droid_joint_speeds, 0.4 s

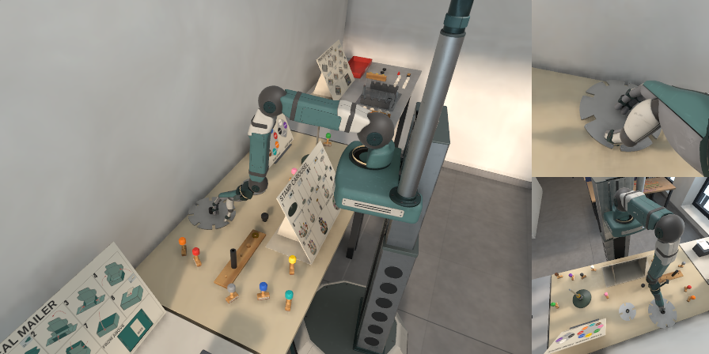R joints -3 74 103 -42 40, 597 60 24, 21 39 -90, 88 -47 0, 44, tips 15 18 124, 24 76 125, 6 78 126. Torso joints 796. Base. Camera 59 1140 1139, 24 -76 -61, -95 -31 1

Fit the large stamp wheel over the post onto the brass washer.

[0.07, -0.18, 0.23, -0.05, 0.01, 0.49, 0.000, 0.000, 0.000, 0.000, 0.000, 0.000, 0.001, -0.009, 0.000, 0.000, 0.000, 0.000, 0.000]
